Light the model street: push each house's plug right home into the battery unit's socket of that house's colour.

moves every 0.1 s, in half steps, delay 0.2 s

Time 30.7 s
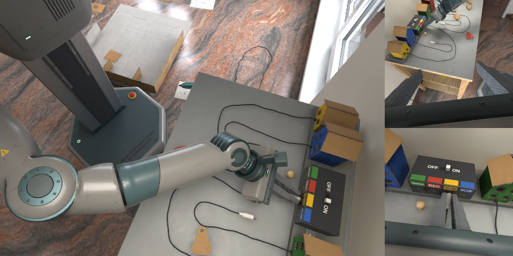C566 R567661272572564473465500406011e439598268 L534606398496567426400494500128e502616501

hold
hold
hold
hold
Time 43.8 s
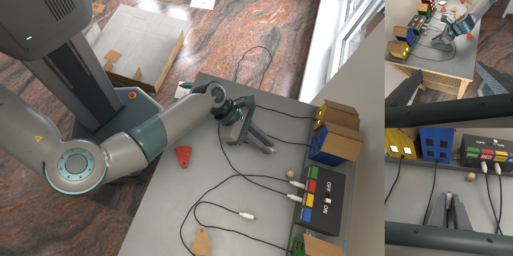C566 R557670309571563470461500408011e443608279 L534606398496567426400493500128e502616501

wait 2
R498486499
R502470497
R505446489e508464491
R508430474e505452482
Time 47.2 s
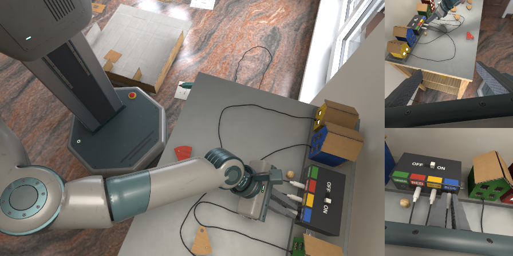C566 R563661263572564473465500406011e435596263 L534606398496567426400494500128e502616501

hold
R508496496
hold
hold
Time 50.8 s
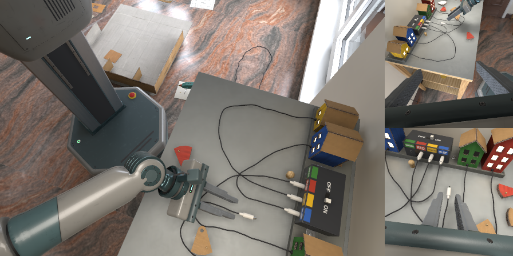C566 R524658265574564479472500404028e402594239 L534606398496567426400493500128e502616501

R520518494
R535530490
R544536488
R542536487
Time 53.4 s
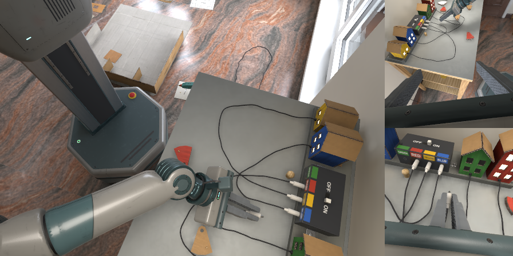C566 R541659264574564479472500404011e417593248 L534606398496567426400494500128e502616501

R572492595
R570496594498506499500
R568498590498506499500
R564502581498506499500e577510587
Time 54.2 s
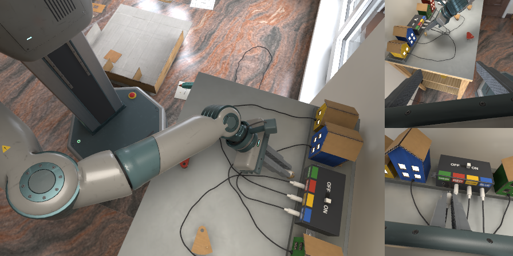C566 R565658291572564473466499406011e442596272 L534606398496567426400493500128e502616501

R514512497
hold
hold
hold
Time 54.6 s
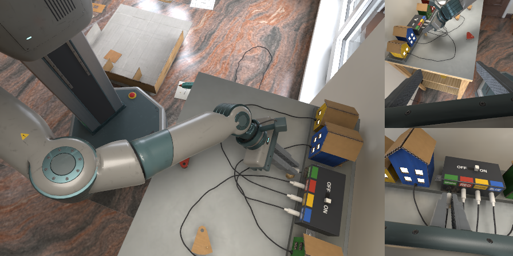C566 R569661291572564473465500406011e445598276 L534606398496567426400493500128e502616501

R504498498
R509498497
R512498496
R512498496
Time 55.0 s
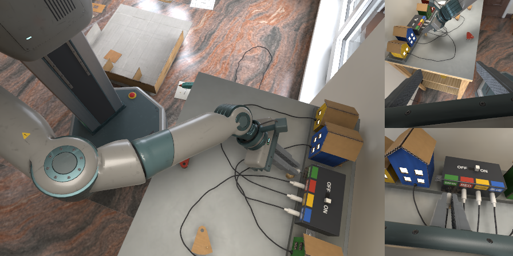C566 R570661291572564473465500406011e445598276 L534606398496567426400493500128e502616501

R511498495
R509496497
R511496495
R514496493
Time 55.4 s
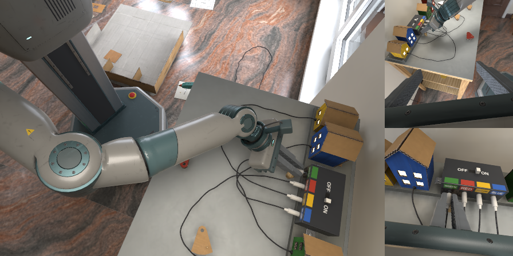C566 R572661290572564473465500406011e446598278 L534606398496567426400493500128e502616501

R517496492
R517496492
R517496492
hold
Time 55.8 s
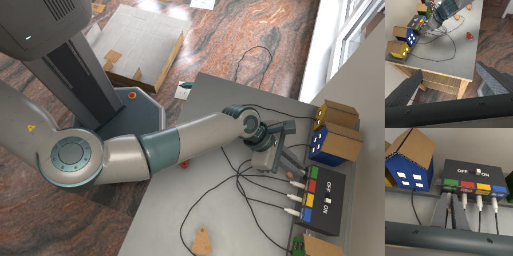C566 R574661290571565473465500406011e447598280 L534606398496567426400494500128e502616501

R508496496
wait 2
R501496498
R497496501
R494496501
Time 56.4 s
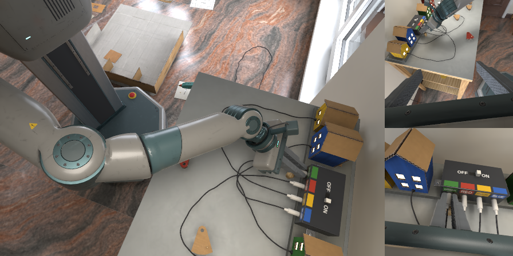C566 R574661290571565473465500406011e448598280 L534606398496567426400494500128e502616501

hold
hold
hold
hold
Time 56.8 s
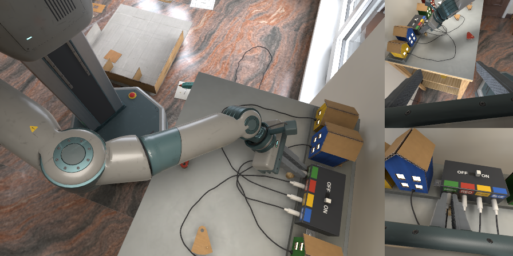C566 R574661290572564473465500406011e447598279 L534606398496567426400493500128e502616501

hold
R497496501500500500517
hold
hold
hold
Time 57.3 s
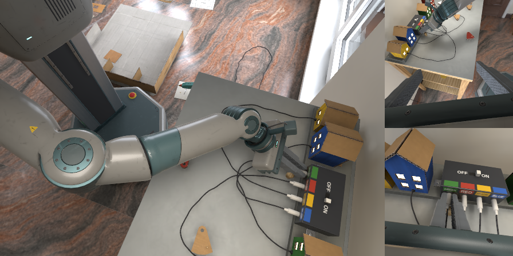C566 R574661290572564473465500406028e447598280 L534606398496567426400493500128e502616501

R493492500
R486484503
R476470508
R461456512
R446442520e478464457
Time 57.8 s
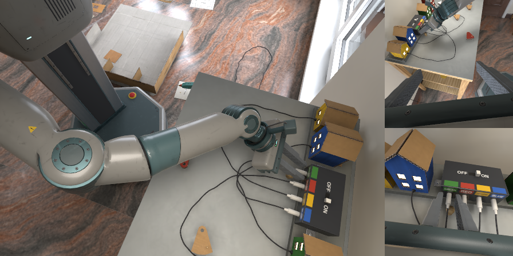C566 R573660290572564473465500406028e446597278 L534606398496567426400493500128e502616501

R431430524
R422424528
R416422529
R416422529500500500540
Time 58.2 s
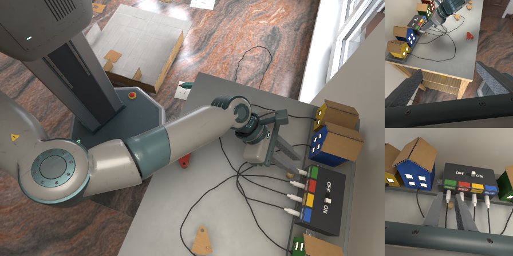C566 R563649294572564473465500406028e442591269 L534606398496567426400493500128e502616501

R419426528500500500540
R430436526500500500540e480460472
R447454518499500502540
R466470511499500502540
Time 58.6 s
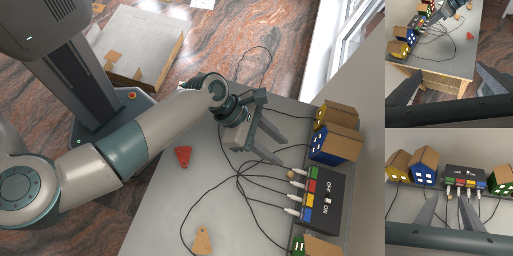C566 R550637299573563473465500406073e436585262 L534606398496567426400493500128e502616501

R480486506501500503526
hold
hold
hold
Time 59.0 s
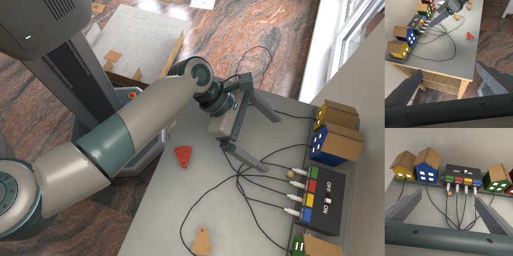C566 R546634300572564473465500406128e435582260 L534606398496567426400493500128e502616501

hold
hold
hold
hold
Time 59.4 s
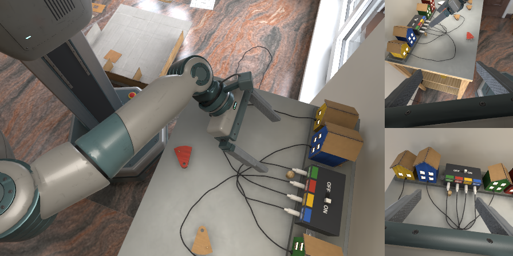C566 R546634300572564473465500406128e435582260 L534606398496567426400493500128e502616501

hold
hold
hold
hold
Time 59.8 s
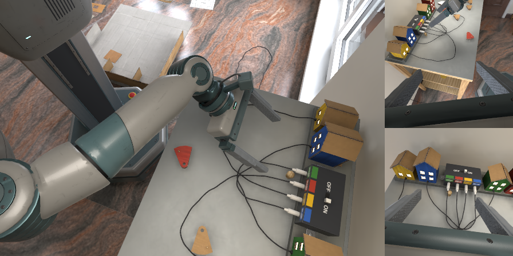C566 R546634300572564473465500406128e435581260 L534606398496567426400493500128e502616501

done
